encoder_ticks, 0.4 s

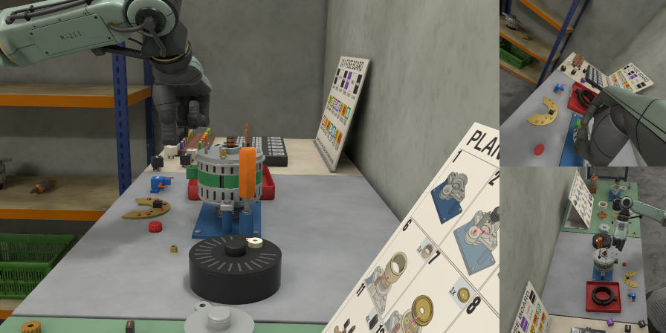R joints 40 12 91 41 -100 -83, 504 -176 155, 4 4 -100, 62 78 5, 0, tips 23 42 129, 24 67 131, 8 53 79, -13 50 70. Torso joints 817. Base. Camera 238 -950 323, 45 86 -25, 89 -46 2
2498,2180,3081,2511,911,1106,0,23,42,129,24,67,131,8,53,79,-13,50,70,817,0,0,2048

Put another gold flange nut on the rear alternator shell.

2451,2308,2983,2512,917,1162,0,23,46,127,26,65,130,8,53,79,-14,50,70,817,0,0,2048
